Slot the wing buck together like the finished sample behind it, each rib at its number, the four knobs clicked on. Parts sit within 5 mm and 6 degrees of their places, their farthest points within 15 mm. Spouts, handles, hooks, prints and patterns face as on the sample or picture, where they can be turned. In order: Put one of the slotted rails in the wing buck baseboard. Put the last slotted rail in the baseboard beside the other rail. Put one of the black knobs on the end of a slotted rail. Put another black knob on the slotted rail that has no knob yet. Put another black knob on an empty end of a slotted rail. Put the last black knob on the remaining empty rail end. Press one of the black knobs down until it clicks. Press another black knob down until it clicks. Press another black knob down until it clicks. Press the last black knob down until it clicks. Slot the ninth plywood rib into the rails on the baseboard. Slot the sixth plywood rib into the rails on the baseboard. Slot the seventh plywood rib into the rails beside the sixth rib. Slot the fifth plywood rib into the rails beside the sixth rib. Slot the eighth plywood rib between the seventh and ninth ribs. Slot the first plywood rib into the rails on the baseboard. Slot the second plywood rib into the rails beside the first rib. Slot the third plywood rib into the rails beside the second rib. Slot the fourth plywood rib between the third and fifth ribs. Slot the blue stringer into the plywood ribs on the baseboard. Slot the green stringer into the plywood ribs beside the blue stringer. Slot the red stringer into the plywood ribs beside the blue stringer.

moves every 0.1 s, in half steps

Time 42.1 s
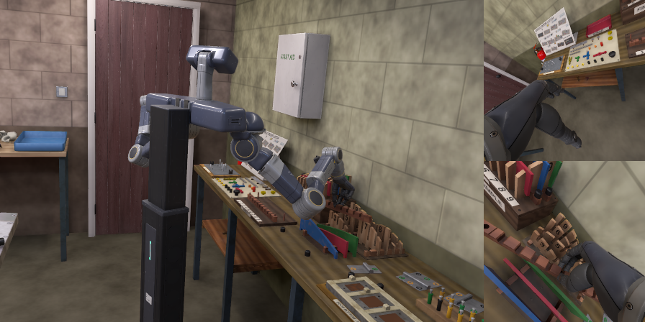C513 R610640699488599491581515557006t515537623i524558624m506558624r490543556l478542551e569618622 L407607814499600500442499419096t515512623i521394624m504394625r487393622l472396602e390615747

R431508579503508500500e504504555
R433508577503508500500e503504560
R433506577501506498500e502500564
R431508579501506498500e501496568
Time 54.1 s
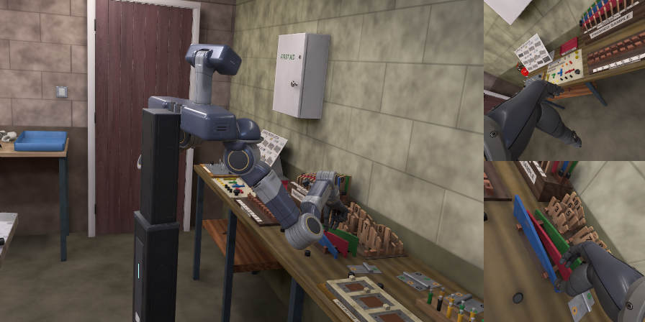C513 R600652655495600497562505578032t515523625i524570625m506570626r490540566l478540559e558625567 L436607780499600500429499430096t515512623i521394624m504394625r487393622l472396602e408615717

R549520401501466498500e474500438
R547522400501466498500e479496447
R549520401501466498500e485490456
R547520403501466498500e494486465
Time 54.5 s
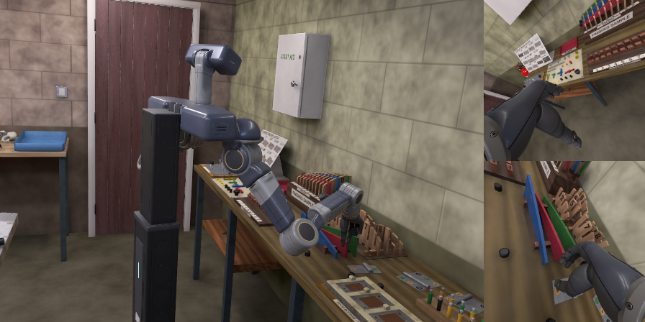C513 R610657633497600497541504591032t515523625i524570625m506570626r490540566l478540559e553624555 L436607780499600500429499430096t515512623i521394624m504394625r487393622l472396602e408615717

R547520403501466498500e500482473
R547520403501466498500e508478479
R547520403501466498500e516474485
R547520403503466500500e525470494
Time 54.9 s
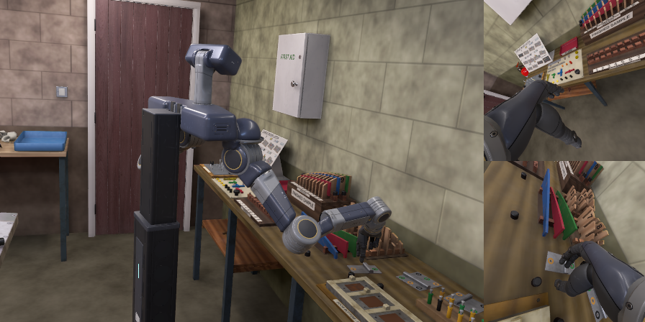C513 R621662612499600498517502599032t515523625i524570625m506570626r490540566l478540559e554620550 L436607780499600500429499430096t515512623i521394624m504394625r487393622l472396602e408615717

R546520405503468500500e533464502
R541518415501470498500e536462509
R534518431501476498500e535464516
R522522454501484498500e527476518
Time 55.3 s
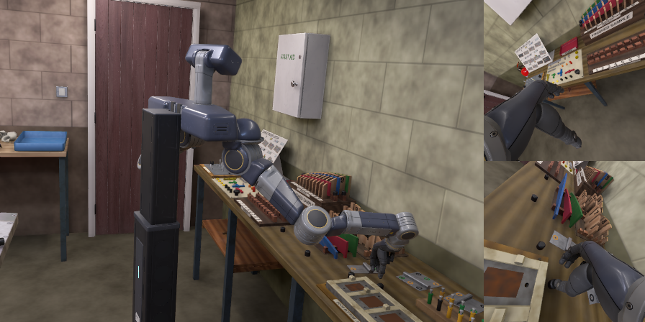C513 R631666594499600500495500600032t515523625i524570625m506570626r490540566l478540559e562612552 L436607780499600500429499430096t515512623i521394624m504394625r487393622l472396602e408615717

R508524476e513490512
R500514493498498499500
R500504497
R498500499
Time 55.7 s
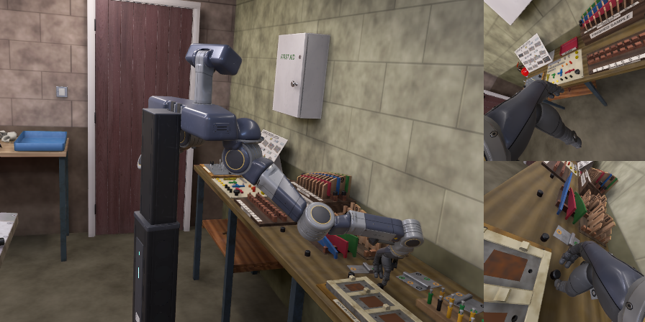C513 R632670591500600500492500600032t515523625i524570625m506570626r490540566l478540559e564611553 L436607780499600500429499430096t515512623i521394624m504394625r487393622l472396602e408615717

hold
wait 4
R497500500
hold
hold
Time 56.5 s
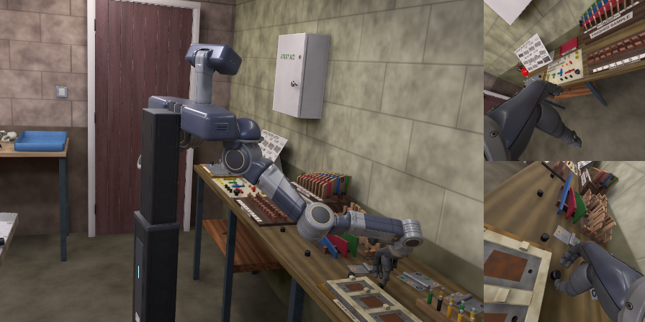C513 R632670591500600500492500600032t515523625i524570625m506570626r490540566l478540559e563611553 L436607780499600500429499430096t515512623i521394624m504394625r487393622l472396602e408615717

hold
R497512498
R496526495501500498500
R498530496
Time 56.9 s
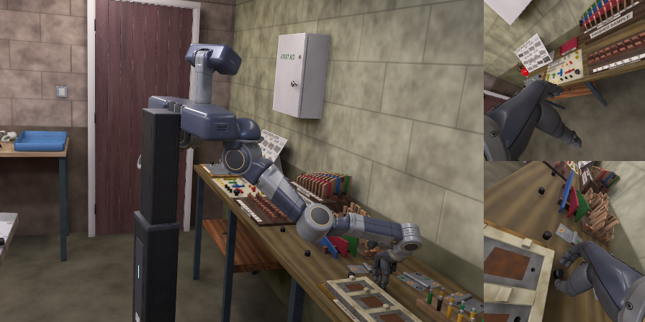C513 R632674591500600500492500600032t515523625i524570625m506570626r490540566l478540559e563612554 L436607780499600500429499430096t515512623i521394624m504394625r487393622l472396602e408615717

R498524499
R498512499
R498504499
hold
Rt500507500i500496500m500495500
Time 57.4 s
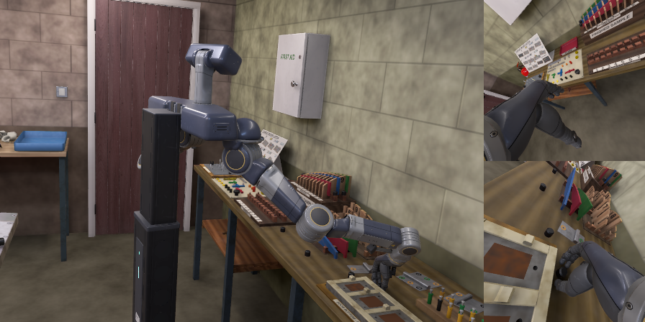C513 R632676591500600500492500600032t515523625i524570625m506570626r490540566l478540559e563613555 L436607780499600500429499430096t515512623i521394624m504394625r487393622l472396602e408615717

Ri500495500
Rt500507500m500494500
Rt500506500i500495500m500494500
Rt500506500i500495500m500494500
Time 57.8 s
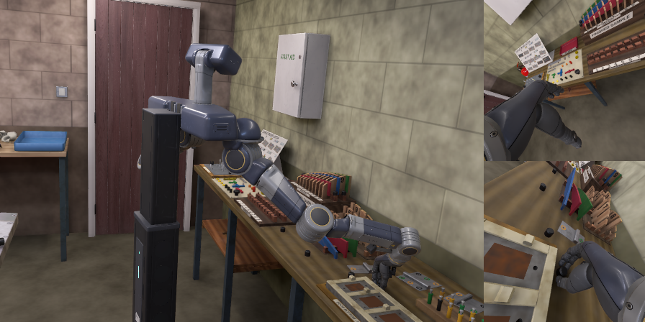C513 R632676591500600500492500600019t515531625i524565625m506564626r490540566l478540559e563613555 L436607780499600500429499430096t515512623i521394624m504394625r487393622l472396602e408615717

Rt500501499i500495500m500499499
Ri499495500m500500499
Rt500509497i499498499m500495498
Rt501517496i499496498m500492498r500500497l501500498
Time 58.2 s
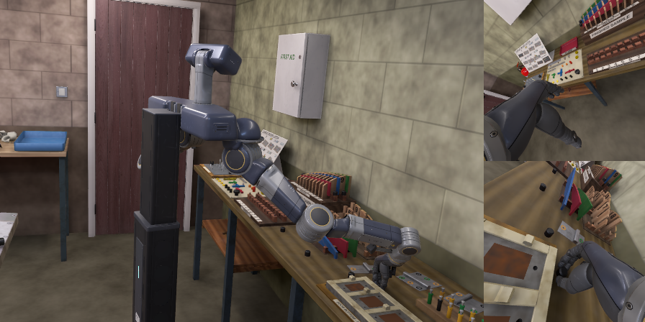C513 R632676591500600500492500600016t515531624i524561626m506563625r490540566l478540559e563613555 L436607780499600500429499430096t515512623i521394624m504394625r487393622l472396602e408615717

Rt502517496
Rt501515496i499495498r500500497l501501497
Rt501513496i499494498m499492497r500500497
Rr500500497l500500498
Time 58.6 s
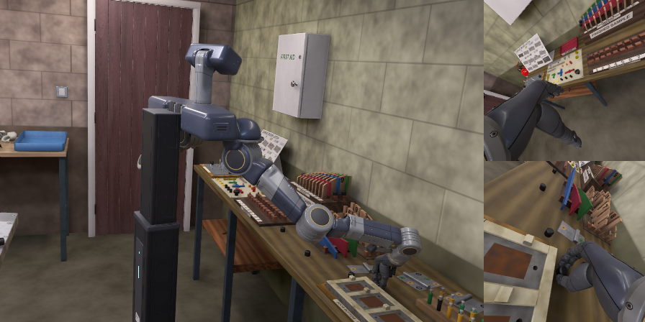C513 R632676591500600500492500600014t515534625i524563625m506563626r490540562l479540556e563613555 L436607780499600500429499430096t515512623i521394624m504394625r487393622l472396602e408615717

Ri499493498r500500497l500500498
hold
R498494499r500501497l500501498
R498476499
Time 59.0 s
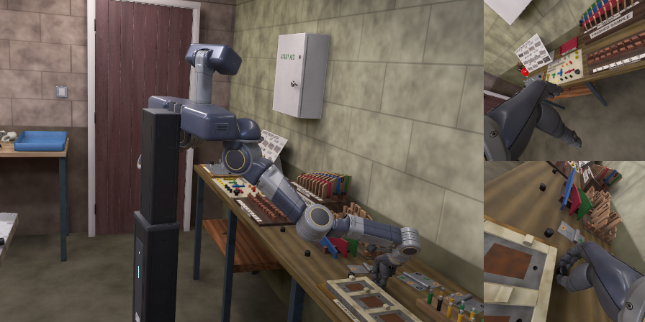C513 R632676591500600500492500600014t516534625i524562625m506562626r491540559l479541554e563613555 L436607780499600500429499430096t515512623i521394624m504394625r487393622l472396602e408615717

R497452500
R488430516500504500500t500513496r499501498l500501498
R475420536500510500500e480502467
R459440562500516500500
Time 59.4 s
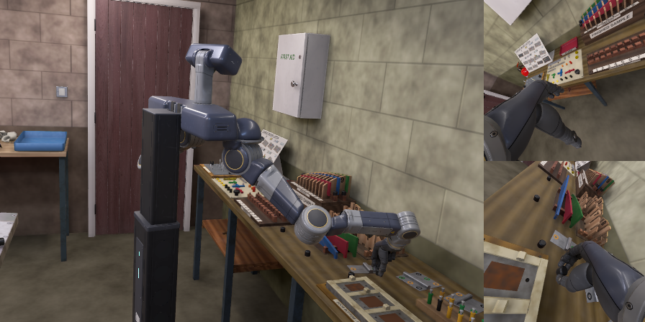C513 R629662595501600500496500600014t516534625i524562625m506562626r490541556l478542551e560612550 L436607780499600500429499430096t515512623i521394624m504394625r487393622l472396602e408615717

R448470583500522500500t500514495i498493498m500491496r500502499
R442490594502524501500t500515495
R442496594502524501500e471536508
R443498593502524501500t500516495i499492498e476530512
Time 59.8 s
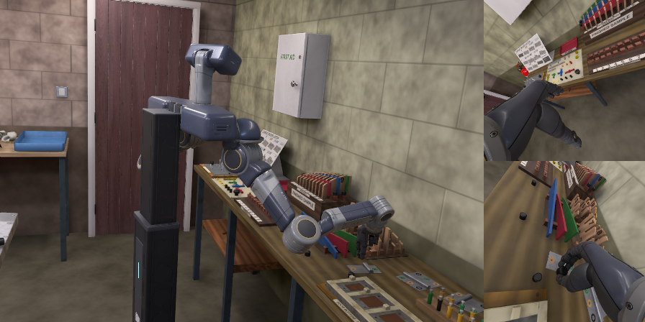C513 R617658615500600500513500599013t516534625i524562625m506562626r490543556l478542551e553620549 L436607780499600500429499430096t515512623i521394624m504394625r487393622l472396602e408615717

R443500593502524501500e481530518
R442500594500524500500e486528525
R442500594501524498500e491526528
R443500593503524500500t500517494
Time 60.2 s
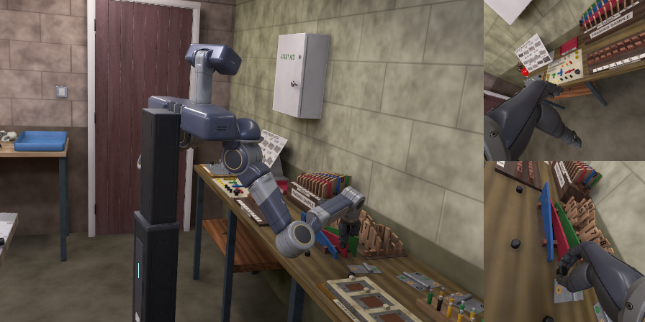C513 R605658636501600500531500595013t516534625i524562625m506562626r490543556l478542551e550626554 L436607780499600500429499430096t515512623i521394624m504394625r487393622l472396602e408615717

R443500593502524501500
R443500593500524500500
R443500593501526498500i498492497
R442500591503526500500e513508560
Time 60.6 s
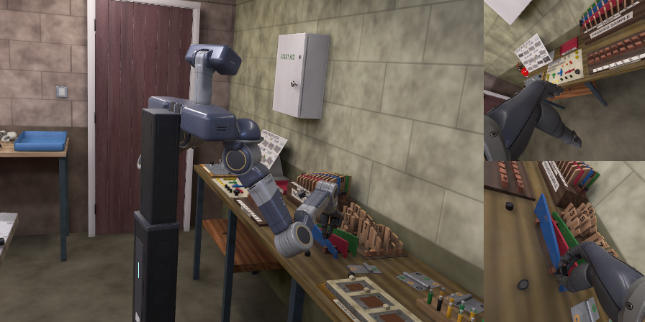C513 R593658657501600500548499588013t515534624i524562625m506562626r490543556l478542551e551631565 L436607780499600500429499430096t515512623i521394624m504394625r487393622l472396602e408615717

R443500590502524501500
R445498591501524498500
R445500591501524498500
R445500591501524498500
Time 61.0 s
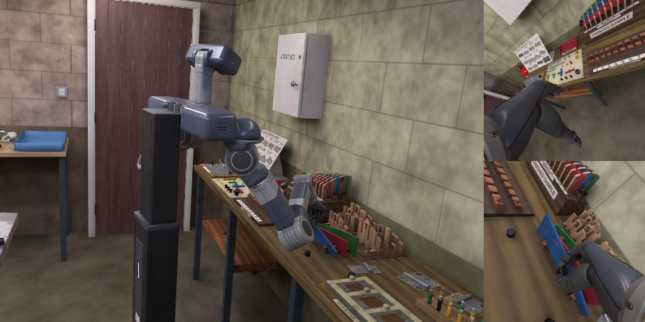C513 R580659678501600501563499578013t515534624i524562625m505562626r490543556l478542551e554631582 L436607780499600500429499430096t515512623i521394624m504394625r487393622l472396602e408615717

R443498593503524500500t499515496i499493498e515482596
R442498591503526500500t498512496i499494498m501493497e511474603
R442498591500526500500
R442498591500524500500t499514495
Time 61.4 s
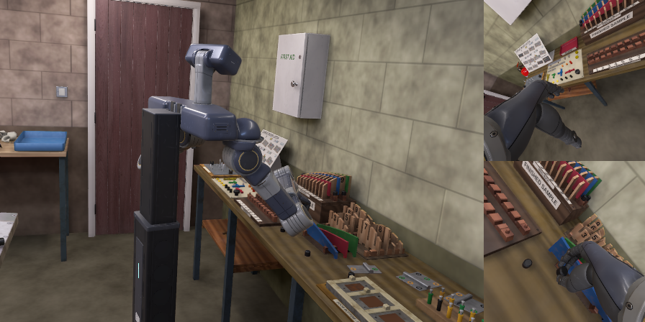C513 R568659698501600501576499565014t514533625i524561625m506562626r490543556l478542551e556626604 L436607780499600500429499430096t515512623i521394624m504394625r487393622l472396602e408615717

R442498591503522500500t501515495m500492497
R443500593503524500500t501516495i499494498m499491497
R445500591501524498500t502517495i498493498m499490496e456452609
R447498581501520498500t502518494i498492498e450450597
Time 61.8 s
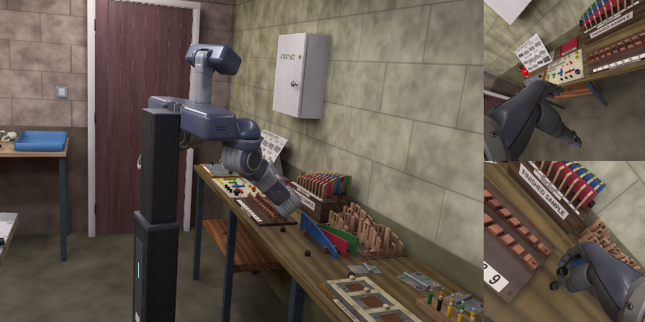C513 R556659719502600501587498550013t514533624i524561625m506562626r490543556l478542551e548618628 L436607780499600500429499430096t515512623i521394624m504394625r487393622l472396602e408615717

R455500567501516498500e446456579
R472510541503512500500
R487516518
R496512502
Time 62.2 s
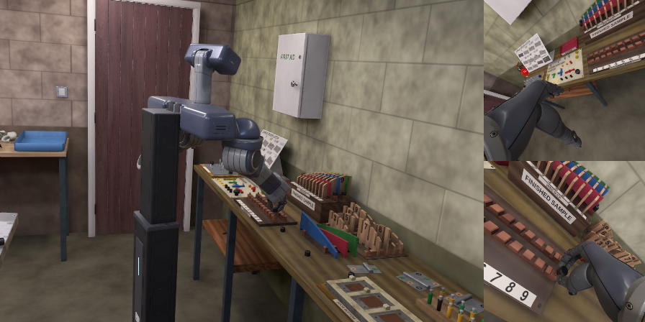C513 R549661730502600501591498542013t514534624i524562625m506562626r490543556l478542551e539612640 L436607780499600500429499430096t515512623i521394624m504394625r487393622l472396602e408615717

R500504497500500500500
hold
hold
hold
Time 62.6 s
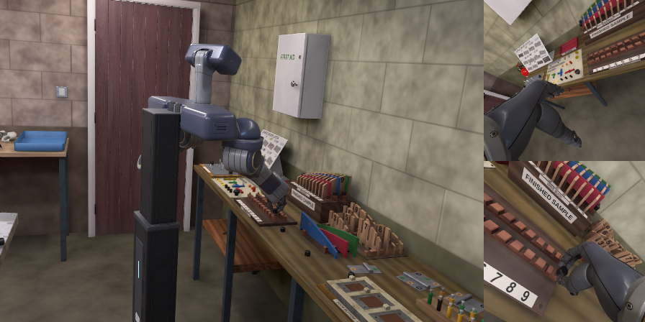C513 R549662730502600501591498542013t514534624i524562625m506562626r490543556l478542551e539612640 L436607780499600500429499430096t515512623i521394624m504394625r487393622l472396602e408615717

hold
hold
R501498496
hold
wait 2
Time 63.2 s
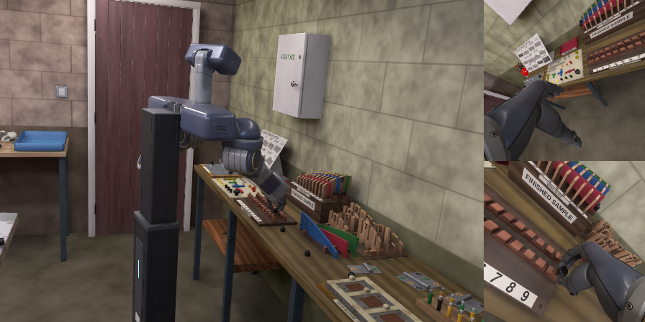C513 R549662730502600501591498542013t514534624i524562625m506562626r490543556l478542551e539612640 L436607780499600500429499430096t515512623i521394624m504394625r487393622l472396602e408615717

R501500496504500501500
R501504496506500502500
R501510496504500501500
R500512497503500500500
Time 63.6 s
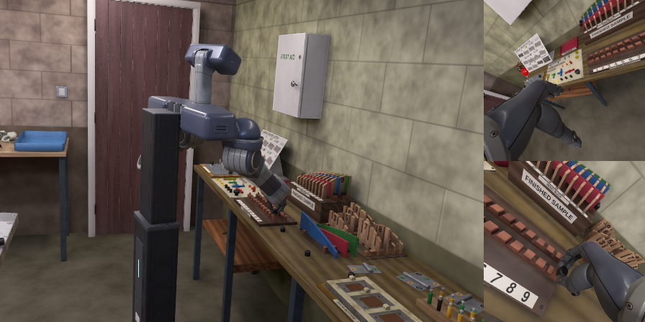C513 R550663730501600504591497542013t514534624i524562625m506562626r490543556l478542551e540613638 L436607780499600500429499430096t515512623i521394624m504394625r487393622l472396602e408615717

R500514497
R498512496
hold
R501500496
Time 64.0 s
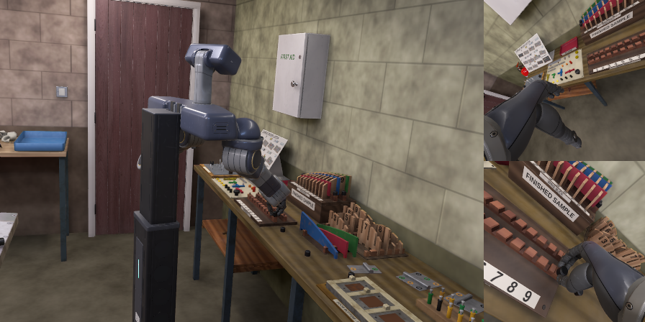C513 R549666730502600504591497542013t514534624i524562625m506562626r490543556l478542551e539614638 L436607780499600500429499430096t515512623i521394624m504394625r487393622l472396602e408615717

Rt502515495i499492497m500491496
Rt501512497i499494498m500492497
R500498497
Rm500493497
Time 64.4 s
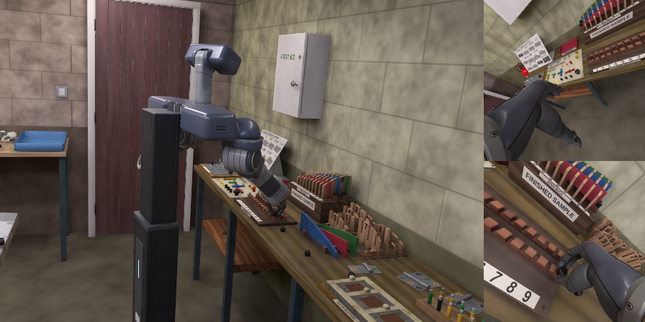C513 R550666730502600504591497542014t515533625i524562625m506562626r490543556l478542551e539614638 L436607780499600500429499430096t515512623i521394624m504394625r487393622l472396602e408615717

hold
hold
Rt500507498i499497499m500497499
Rt500501500i500500501m500500501
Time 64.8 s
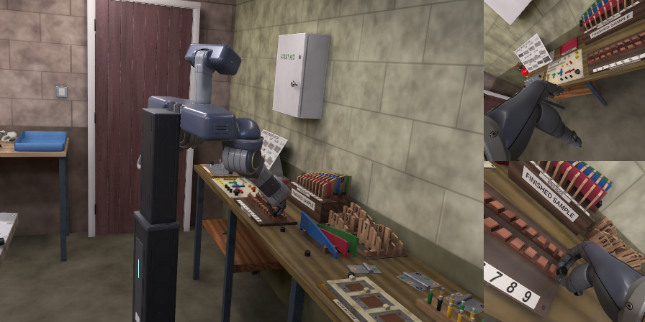C513 R550666730502600504591497542014t515533625i524562625m506562626r490543556l478542551e539614638 L436607780499600500429499430096t515512623i521394624m504394625r487393622l472396602e408615717

Rt500498500i500502500m500501500
Rt500497500i500502500m500502500
R500500497t500496500i500504499m500504499
Rt500491499i500508499m500508499r500499502l500499501
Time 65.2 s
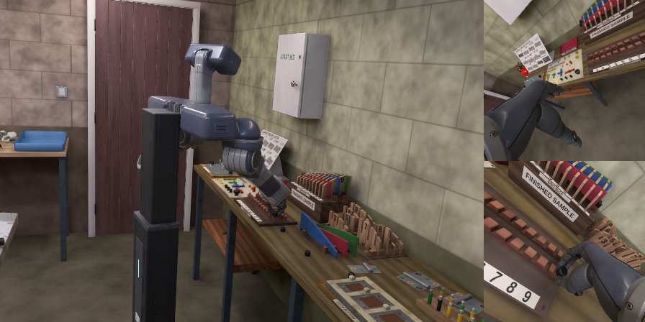C513 R550666730502600504591497542020t515530625i524565625m506565626r490543556l478542551e539614638 L436607780499600500429499430096t515512623i521394624m504394625r487393622l472396602e408615717

Ri500506500r500497503l501498505
Rt500495499m500504500r500498506l500499503
Rt500499500r500499504l501499505
Rl500499504
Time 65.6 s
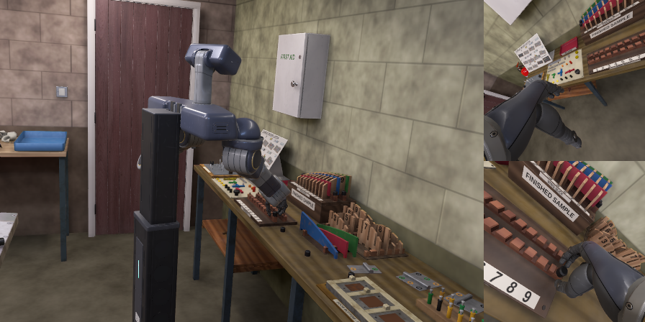C513 R550666730502600504591497542033t515523624i524571625m506571625r490541561l478540555e539614638 L436607780499600500429499430096t515512623i521394624m504394625r487393622l472396602e408615717

Rm500499500r500500502
Rr500500502l500499502
Rr500500502
Rr500500502l501500501
Rr500500502
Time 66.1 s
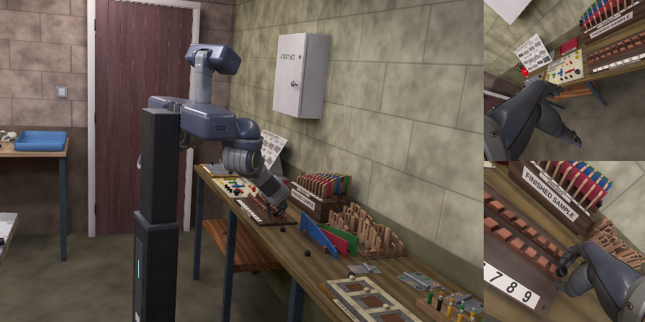C513 R550666730502600504591497542033t515523624i524571625m506570625r490540564l479539559e539614638 L436607780499600500429499430096t515512623i521394624m504394625r487393622l472396602e408615717

R500486497r500500502
R501466496
R512462474
R528478439
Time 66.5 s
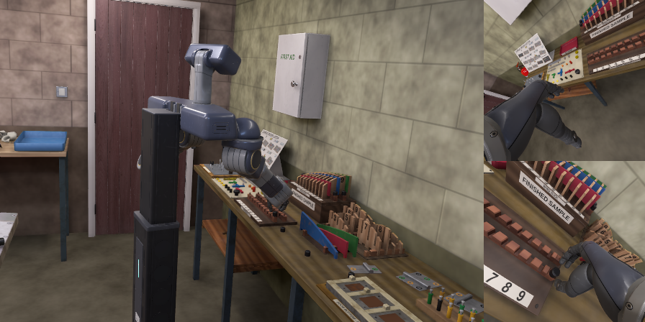C513 R551660726502600504591497542033t515523624i524571625m506570625r490540566l479539559e542614636 L436607781499600500429499430096t515512623i521394624m504394625r487393622l472396602e408615717

R542494414499502502500e547536430
R546500405e543538422
R546504405499502502500e531538418
R543506405e521538416
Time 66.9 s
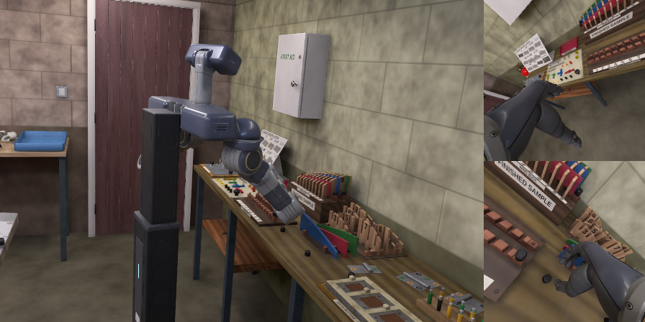C513 R562660706501600504592498540033t515523624i524571625m506570625r490540566l479539559e551623619 L436607780499600500429499430096t515512623i521394624m504394625r487393622l472396602e408615717

R543506405498502499500e513534415
R546506405e506532415
R548504406497502500500e498530416
R546506405e491528418
